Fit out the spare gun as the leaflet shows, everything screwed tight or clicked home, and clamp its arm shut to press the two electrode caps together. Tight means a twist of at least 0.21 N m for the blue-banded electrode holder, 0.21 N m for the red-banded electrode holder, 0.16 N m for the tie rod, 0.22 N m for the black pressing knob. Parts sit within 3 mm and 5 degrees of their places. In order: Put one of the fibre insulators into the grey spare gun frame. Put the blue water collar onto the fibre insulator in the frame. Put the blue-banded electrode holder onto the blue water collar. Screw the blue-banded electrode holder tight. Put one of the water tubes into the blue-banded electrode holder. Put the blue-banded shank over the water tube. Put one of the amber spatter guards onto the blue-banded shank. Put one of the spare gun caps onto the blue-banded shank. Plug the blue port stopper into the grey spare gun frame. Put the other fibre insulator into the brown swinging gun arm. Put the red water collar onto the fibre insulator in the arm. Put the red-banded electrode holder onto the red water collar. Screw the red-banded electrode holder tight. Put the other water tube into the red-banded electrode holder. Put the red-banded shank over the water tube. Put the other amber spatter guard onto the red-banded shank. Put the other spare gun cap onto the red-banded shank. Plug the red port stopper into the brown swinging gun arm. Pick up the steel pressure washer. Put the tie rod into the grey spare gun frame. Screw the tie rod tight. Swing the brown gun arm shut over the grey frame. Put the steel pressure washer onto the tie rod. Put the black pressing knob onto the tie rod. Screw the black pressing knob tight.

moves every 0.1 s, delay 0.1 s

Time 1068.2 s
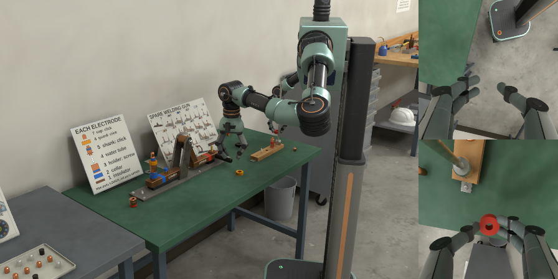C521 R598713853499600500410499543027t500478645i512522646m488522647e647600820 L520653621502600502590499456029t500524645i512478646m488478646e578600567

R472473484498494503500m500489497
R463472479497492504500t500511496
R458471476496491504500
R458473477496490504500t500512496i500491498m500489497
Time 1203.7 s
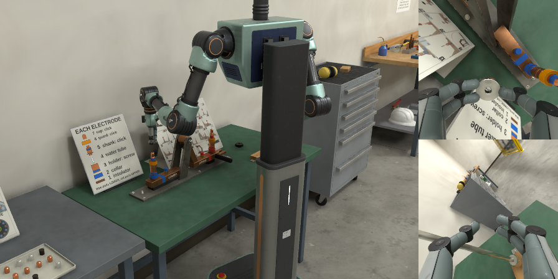C521 R608681818553529580550566443029t500476645i512523646m488523647e617634710 L434687738500600500504500400028t500524629i512479631m488480631e473639670

R495487496500486481500
R493488494500485479500
R491489493500484478500
R489491492500483477500
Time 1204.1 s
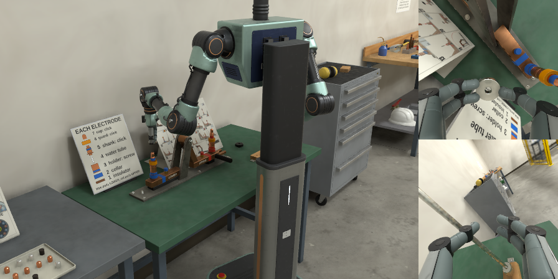C521 R605676817541515590578546457029t500476645i512523646m488523647e619631704 L434687738500600500504500400028t500524629i512479631m488480631e473639670

R488493490500483477500
R486495489499483476500
R484496488499483476500
R487497494500485480500
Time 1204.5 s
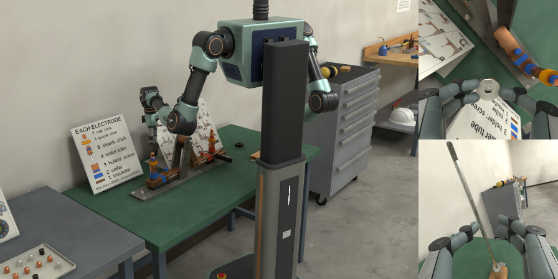C521 R598673813521506598597514478029t500476645i512523646m488523647e621627699 L434687738500600500504500400028t500524629i512479631m488480631e473639670

R491498502500489485500
R496499505500494491500
hold
hold
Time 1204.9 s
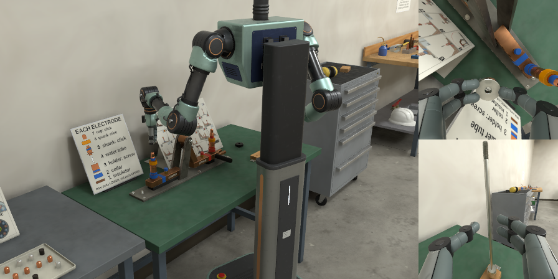C521 R595673813512504599599500488029t500476645i512523646m488523647e624626700 L434687738500600500504500400028t500524629i512479631m488480631e473639670

hold
hold
R501499500
hold
L499499500
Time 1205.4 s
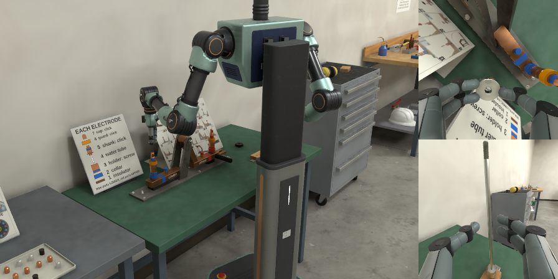C521 R595672813512504599599500488029t500476645i512523646m488523647e624626700 L434687738500600500504500400028t500524629i512479631m488480631e473639670

hold
L500499500
hold
hold
R503500508
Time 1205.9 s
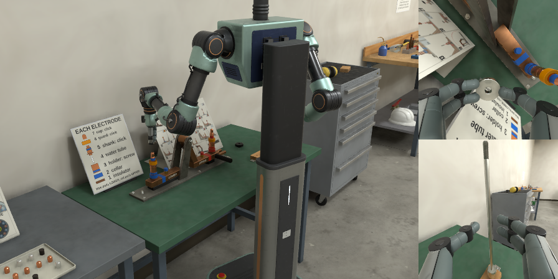C521 R595672814512504599599500488029t500476645i512523646m488523647e624626700 L433687738500600500504500400028t500524629i512479631m488480631e473639670

R504500516
R504500518
R504501516
R503501513
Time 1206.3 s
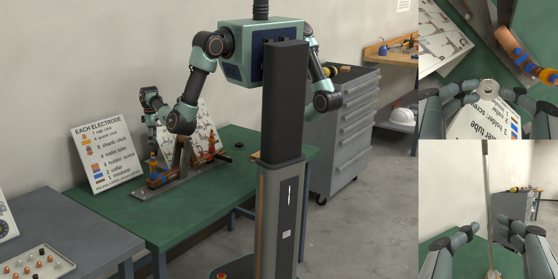C521 R596673819512503599599500488029t500476645i512523646m488523647e627629706 L433687738500600500504500400028t500524629i512479631m488480631e473639670

R502500512
R502499511
R502499511
hold
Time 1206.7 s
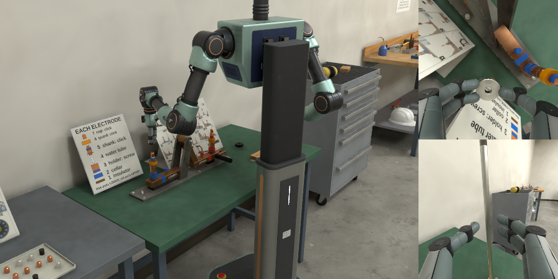C521 R597673825512504599599500488029t500476645i512523646m488523647e629631711 L433687738500600500504500400028t500524629i512479631m488480631e473639670

R501500502
hold
hold
hold
hold
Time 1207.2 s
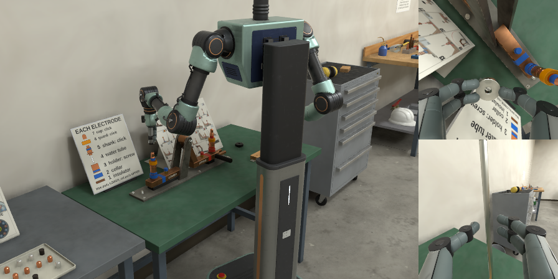C521 R597673826512504599599500488029t500476645i512523646m488523647e629631711 L433687738500600500504500400028t500524629i512479631m488480631e473639670

hold
R500500498
hold
hold
hold
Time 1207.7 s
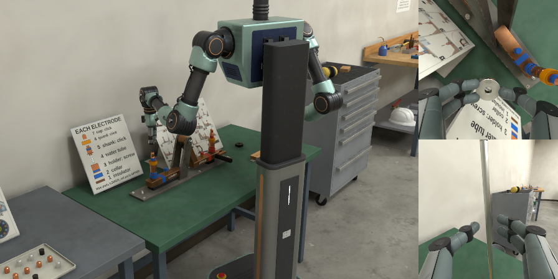C521 R597673826512504599599500488029t500476645i512523646m488523647e629631711 L433687738500600500504500400028t500524629i512479631m488480631e473639670

Rt500504500i500497500m500496500
Rt500505500i500496500m500495500
Rm500495500
Rt500505500i500496500m500495500
Rt500505500i500496500m500495500
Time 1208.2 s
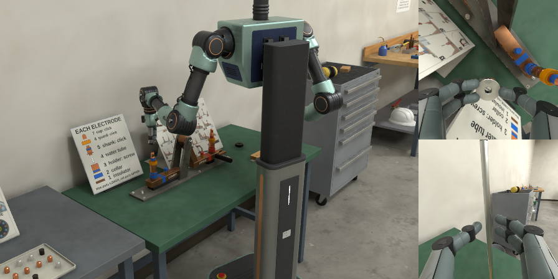C521 R597673826512504599599500488020t500481645i512519646m488517647e629631711 L433687738500600500504500400028t500524629i512479631m488480631e473639670

Ri500496500m500495500
Rt500505500i500496500m500495500
Rt500505500i500496500m500495500
Ri500496500m500494500
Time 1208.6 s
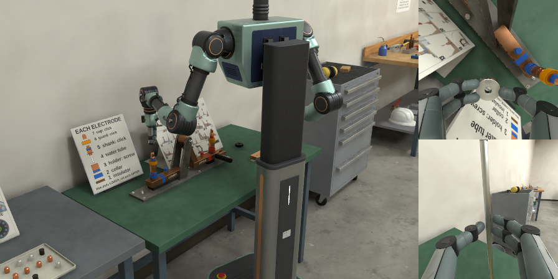C521 R597673826512504599599500488009t500487645i512514646m488512647e629631711 L433687738500600500504500400028t500524629i512479631m488480631e473639670

Ri500496500m500499499
Rt500499500i500496500m500499499
Ri500496500
Rt500508496i500496498m500492497
Rt500518492i500491496m500486495
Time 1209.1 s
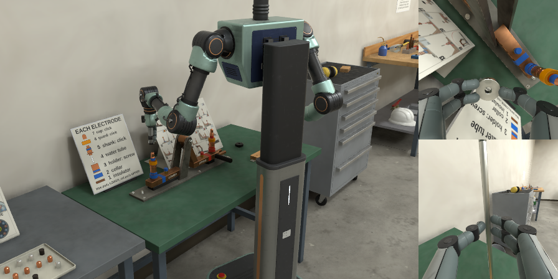C521 R597673826512504599599500488008t500486646i512511647m488512647e629631711 L433687738500600500504500400028t500524629i512479631m488480631e473639670

R501498500t500523488i500486493m500482492
R501493499t500521489
R500488498
R499485496t500520490
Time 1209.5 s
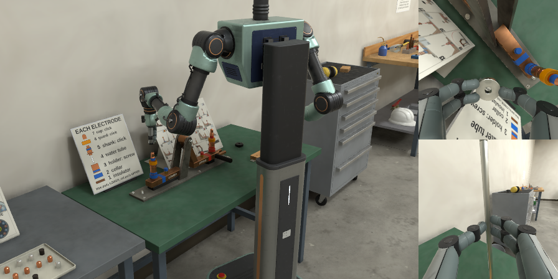C521 R597672826512504599599500488004t500490645i512511646m488510646e629630710 L433687738500600500504500400028t500524629i512479631m488480631e473639670

R498484492
R495486481
R493490471
R492494469
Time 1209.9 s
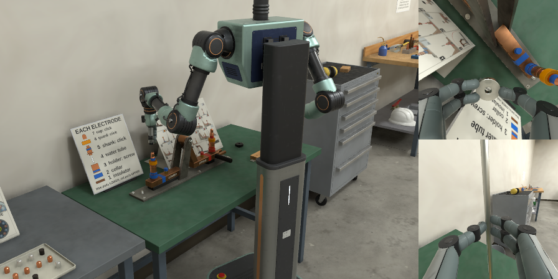C521 R595666820512504599599500488004t500490645i512511646m488510646e626626702 L433687738500600500504500400028t500524629i512479631m488480631e473639670

R493497473
R496499484 Lt500485493i500514492m500513493
hold
hold
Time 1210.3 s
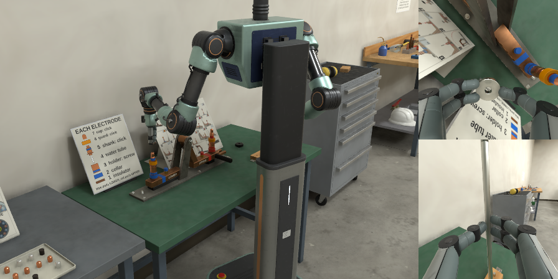C521 R592665811512504599599500488004t500490645i512511646m488510646e621623695 L433687737500600500504500400028t500525630i512479631m488480630e473639670

hold
hold
hold
R500496499 L500497499
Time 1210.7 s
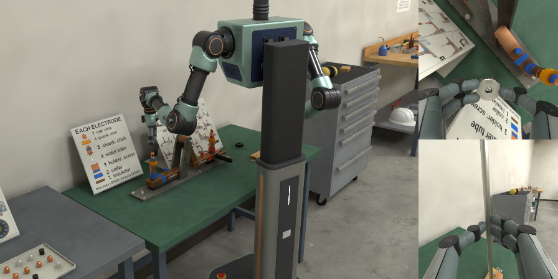C521 R593666812512504599599500488004t500490645i512511646m488510646e621623695 L433687738500600500504500400028t500525630i512479630m488480630e473639670

R501490499e501491500 L500490500e501491500
R501482499e501482500 L501481500e501482500
R501476500e501477500 L501475500e501477500
R501474500e501477499 L501475499e500478499
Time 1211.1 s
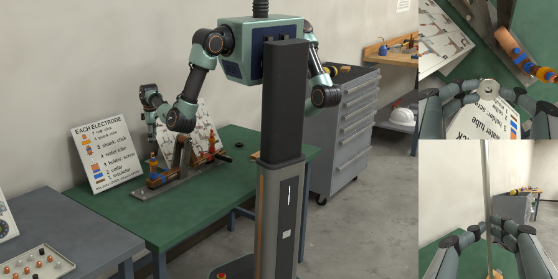C521 R593660811512504599599500488004t500490645i512511646m488510646e621617695 L433681738500600500504500400028t500525630i512479630m488480630e472633670

R501475499e501477499 L501476499e500478499
R501483499e500480501 L501482499e502480500
R500492499
R500497500
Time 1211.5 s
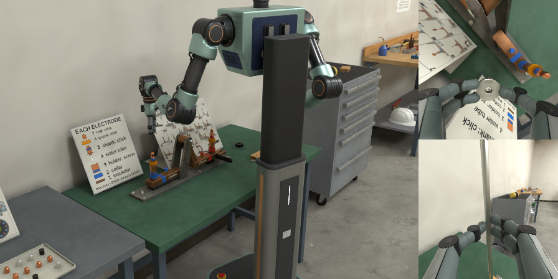C521 R593652811512504599599500488004t500490645i512511646m488510646e621609695 L433673738500600500504500400028t500525630i512479630m488480630e473625670

hold
hold
Rt500519491i500485493m500482492
hold
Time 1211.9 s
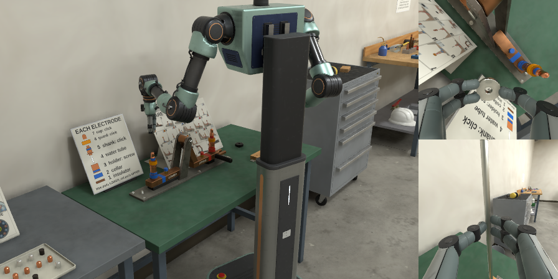C521 R592652812512504599599500488004t500490645i512511646m488510646e621610695 L433673738500600500504500400028t500525630i512479630m488480630e473626670

B499501503
B496502510
B493504519
B491506527
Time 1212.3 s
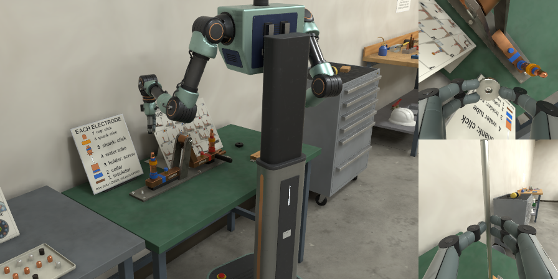C521 R590652812510504599600500490004t500489645i512510646m488510646e621610695 L433673735500600499506499400028t500525630i512479630m488480630e473626666

L501498497 B488507534
B485508542
B482510550
B480512556
